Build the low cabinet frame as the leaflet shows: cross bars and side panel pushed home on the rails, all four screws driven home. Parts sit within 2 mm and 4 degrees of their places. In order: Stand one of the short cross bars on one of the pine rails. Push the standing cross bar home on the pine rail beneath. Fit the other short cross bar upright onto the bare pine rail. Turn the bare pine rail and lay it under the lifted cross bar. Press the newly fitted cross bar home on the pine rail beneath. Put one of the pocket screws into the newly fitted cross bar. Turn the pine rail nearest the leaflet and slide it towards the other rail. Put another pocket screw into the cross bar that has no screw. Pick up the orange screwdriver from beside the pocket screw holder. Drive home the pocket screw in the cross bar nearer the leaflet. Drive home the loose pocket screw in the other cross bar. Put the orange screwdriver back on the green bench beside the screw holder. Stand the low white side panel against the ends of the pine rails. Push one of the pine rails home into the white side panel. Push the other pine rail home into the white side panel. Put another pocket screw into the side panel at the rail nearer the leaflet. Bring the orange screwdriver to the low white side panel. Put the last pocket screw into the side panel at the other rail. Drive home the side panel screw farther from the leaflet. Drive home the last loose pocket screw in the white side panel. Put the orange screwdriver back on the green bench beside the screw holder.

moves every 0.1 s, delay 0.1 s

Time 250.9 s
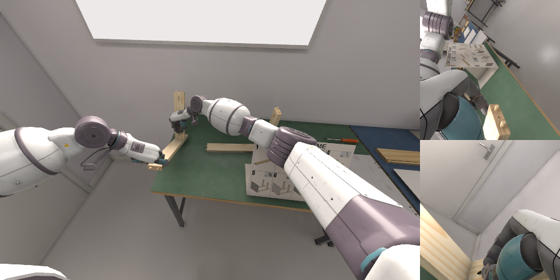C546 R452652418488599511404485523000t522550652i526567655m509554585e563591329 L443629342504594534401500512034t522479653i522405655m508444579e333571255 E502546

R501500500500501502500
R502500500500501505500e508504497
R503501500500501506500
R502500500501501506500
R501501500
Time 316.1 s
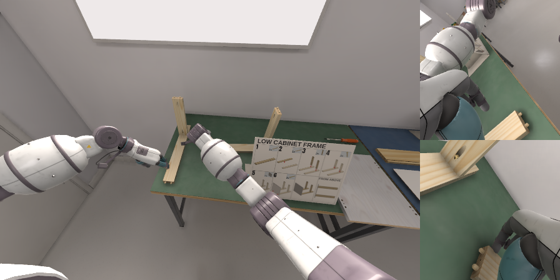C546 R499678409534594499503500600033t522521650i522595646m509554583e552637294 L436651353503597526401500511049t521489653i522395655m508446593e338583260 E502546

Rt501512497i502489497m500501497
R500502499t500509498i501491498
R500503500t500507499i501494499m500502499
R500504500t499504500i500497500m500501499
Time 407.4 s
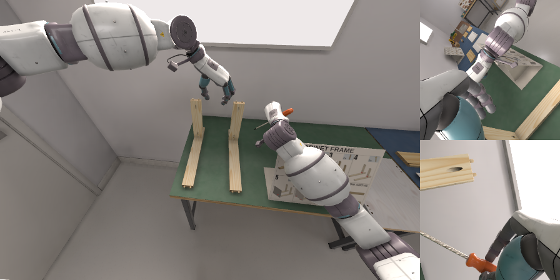C546 R582611400567549555470449581008t523537653i525576655m509556578e620631262 L505582390502596529403495523050t522477653i534407654m509406654e383525326 E502546

R457516504504502480500e470513513
R458518504504502481500e471511512
R459518504504502481500e472510513
R458518504504501481500e473509512
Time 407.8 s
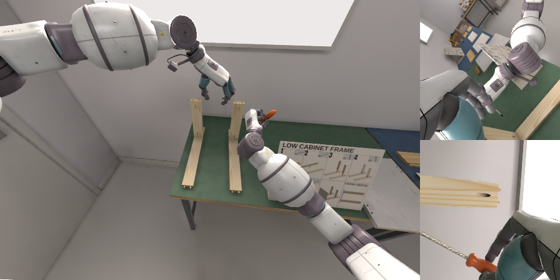C546 R565616402580526555460454580008t523537653i525576655m509556578e607637267 L505582390502596529403495523050t522477653i534407654m509406654e383525326 E502546

R458519505504500480500e475507512
R460517505504500480500e476505513
R461519505504500481500e477503513
R462518505504499482500
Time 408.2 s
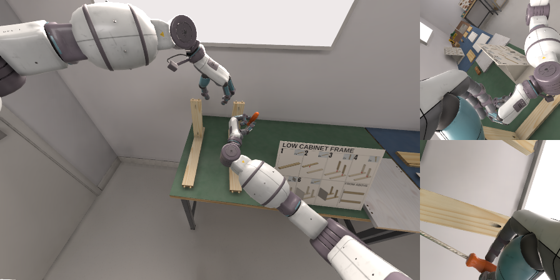C546 R548622404584500554450462578008t523537653i525576655m509556578e596640272 L505581390502596529403495523050t522477653i534407654m509406654e383524326 E502546

R468515506504499484500
R477512505503499488500
R487507503502499494500
hold
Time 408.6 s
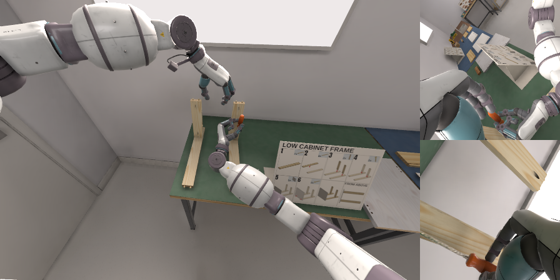C546 R535628406581479554442470576008t523537653i525576655m509556578e588641277 L505582390502596529403495523050t522477653i534407654m509406654e383525326 E502546

hold
hold
hold
hold
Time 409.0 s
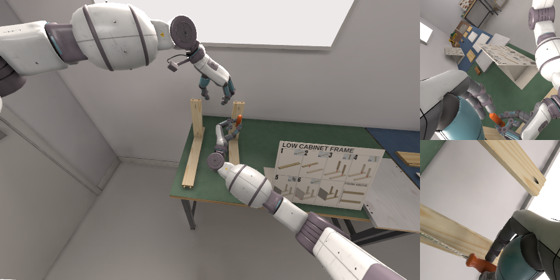C546 R534628407581477554441470575008t523537653i525576655m509556578e588641278 L505582390502596529403495523050t522477653i534407654m509406654e383525326 E502546

hold
R500501500
hold
hold
hold
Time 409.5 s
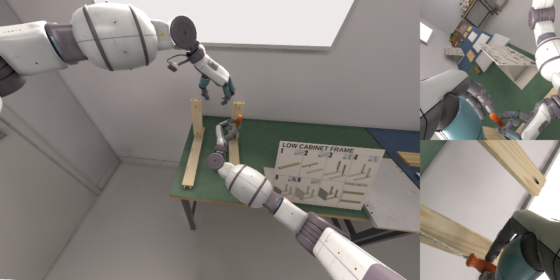C546 R534628407581477554441470575008t523537653i525576655m509556578e588641278 L505582390502596529403495523050t522477653i534407654m509406654e383525326 E502546

R500502506499500500500 L509504503500498499500t500499500i500501500m500501500
R499505511498499501500 L519509507500495499500t500498500
R499508513 L531515511500493498500t500493500i500503500m500503500
R500510511 L539517514500491498500t500499500i500500501m500500501
R501509508 L543519515500490497500t500496500i500502500m500502500
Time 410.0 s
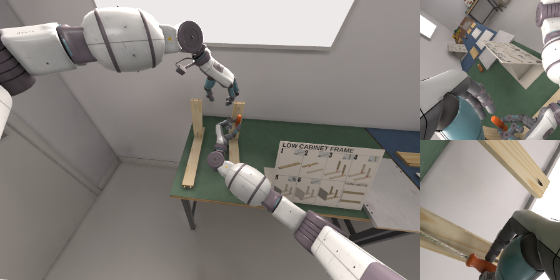C546 R534630410580478555441471575008t523537653i525576655m509556578e587640279 L511585393502596529402496518047t522475653i534408654m509408654e389525329 E502546

R501507505 L543518515500490497500t500503500i500499500m500501500
R501504502 L542518515501490496500i500500499m500501499
L539520515501491497500
L527529514501494498500m500499500
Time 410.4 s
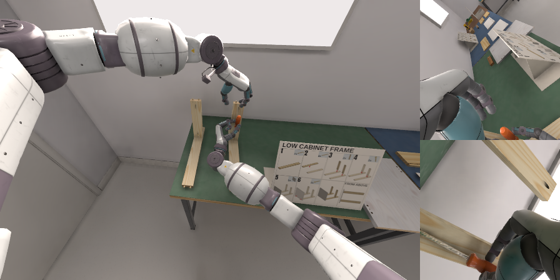C546 R534633412580478555441471575008t522537653i525576655m509556578e585640280 L528592399501596528400500504045t522474653i534409655m509409654e402526335 E502546

R500500500 L513537514
L503538512501499499500e508519505
L500529510e505514503
L499515505
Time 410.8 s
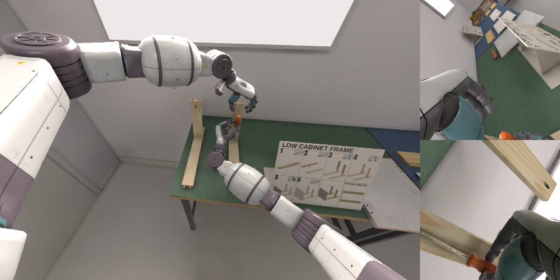C546 R534634412580479556441471575008t522537653i525576655m509556578e585640280 L536605404501596528400501499047t521476653i534408654m509409654e411532339 E502546

hold
hold
hold
hold
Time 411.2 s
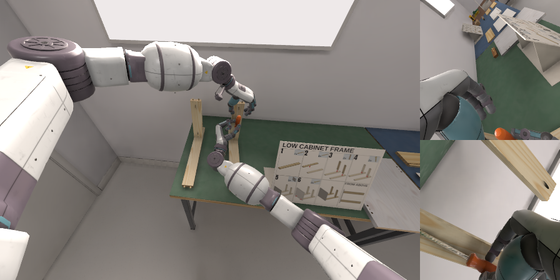C546 R534633412580479555441471575008t522537653i525576655m509556578e585640280 L536609405501596529400502499047t521476653i534408654m509408654e411534339 E502546

R500502501
R501503501
R501504501 L500500500
R501504501
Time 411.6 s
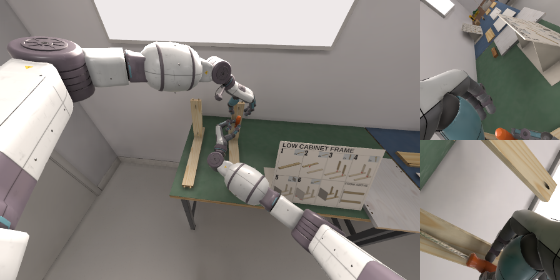C546 R534634412580479556441471575008t522537653i525576655m509556578e585640280 L536609405501596529400502499047t521476653i534408654m509408654e411534339 E502546

R500504501
R500505501
hold
hold
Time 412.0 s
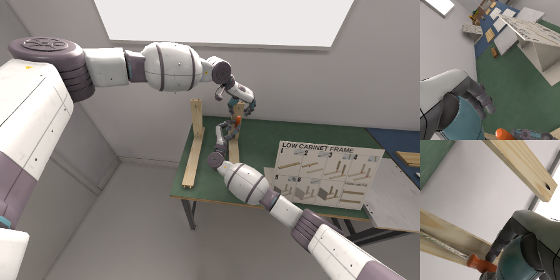C546 R534635413580478555441471575008t521537652i525576655m509556578e584640280 L536609405501596529400502499047t521476653i534408654m509408654e411534340 E502546

Rt506522493
hold
Rt500509497i501490496m500500501
Rt497490504i497511504m500499515
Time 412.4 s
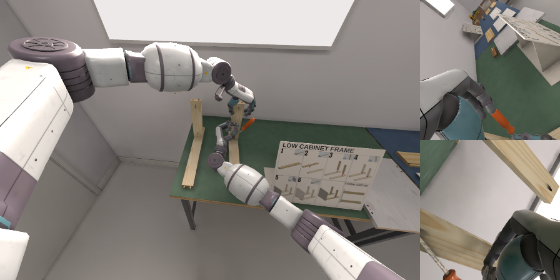C546 R534636413580479556441471575000t524549649i526564651m509556578e584640279 L535609405501596529400502499047t521476653i534408654m509408654e411534339 E502546

Rt498493504i498507504
R499499498t499497503i499506503
Rt500503501i500499501
Rt500506500i500496500
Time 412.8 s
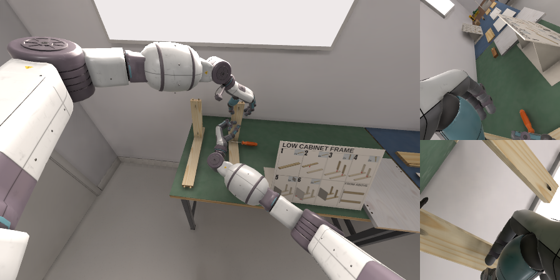C546 R534635413580479556441471575000t521543653i524572655m509554592e584640280 L536609405501596529400502499047t521476653i534408654m509408654e411534339 E502546

Rt500505500i500496500
Rt500505500i501495500
Rt500502500
R499500499499501500500t501503498i501496498m500500499 L499498500
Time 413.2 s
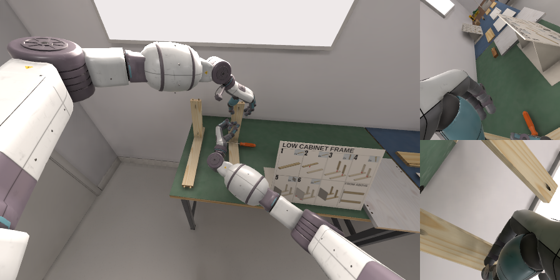C546 R534635412580479556441471575000t521549653i525568655m509555593e584640280 L536609405501596529400502499047t521476653i534408654m509408654e411534339 E502546

R497498497495504500500t500496499i499504499 L495492500
R493496493491508501500t500485500i498514500m500499500 L490485499
R490493490487513503500t500480501i498517500m500500501 L487481499
R488492486484517505500t500482500i498519500 L486482498
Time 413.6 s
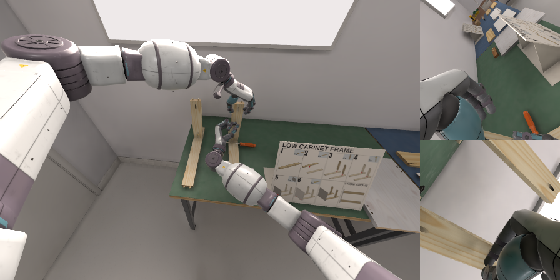C546 R533635411583482552445476580000t522545653i524570654m509555592e581642279 L533606405501596529400502498047t521476653i534408654m509408654e409533338 E502546

R489492485483518508500t500489500 L486482499
R491492485483518510500i499507500 L487482499
R494492485483517512500 L488482499
R496493484483515514500 L488481499
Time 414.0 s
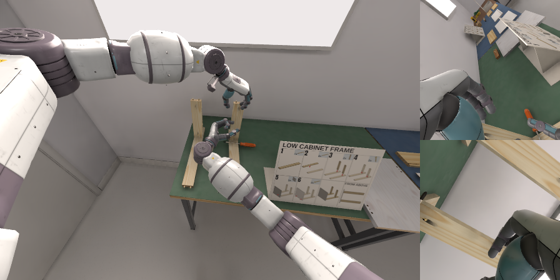C546 R530632405594500534466491594024t521527653i522589654m509555593e565645280 L528599405502596529400502499047t521476653i534408654m509408654e404529337 E502546

R499493484484512517500e466499505 L488481500
R501493484485510520500e471498504 L489483499
R503494485486507522500 L493490499
R505497487486504522500
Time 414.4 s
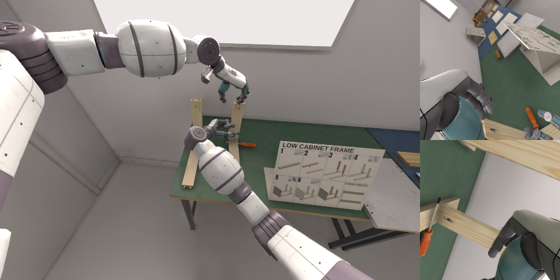C546 R530631398595526515483507598025t521526653i522589655m509555593e551645281 L523591405502596529400502499047t521476653i534408654m509408654e400527334 E502546

R509500489487502523500e491500501
R511502492489500524500e506498505
R514505496491499525500e509499503
R516509499492499525500
